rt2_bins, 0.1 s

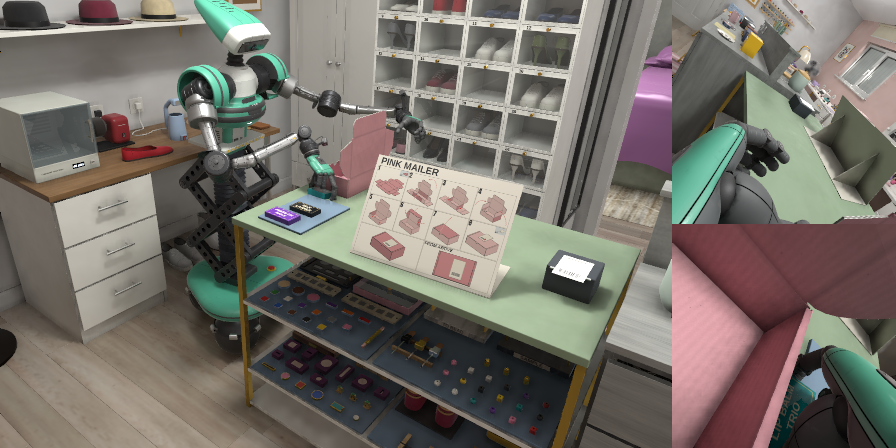R 519 -150 866, -4 -18 -98, 98 -18 -1, 95, tips 15 -8 124, 24 102 125, 6 102 126, -10 40 66, -21 39 60. L 696 226 1031, 0 -98 -21, -100 0 -2, 60, tips 15 -9 125, 21 -84 125, 4 -84 125, -12 -85 122, -27 -87 109. Base. Camera 1365 -1676 1594, -41 80 -44, 88 47 3

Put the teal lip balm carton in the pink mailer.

0 128 128 127 128 128 128 2 128 128 128 128 128 128 128 128 128 128 128 128 128 128 128 128 128 128 128 128 128 96 128 128 128 128 128 128 128 128 128 128 128 128 128 128 128 128 128 128
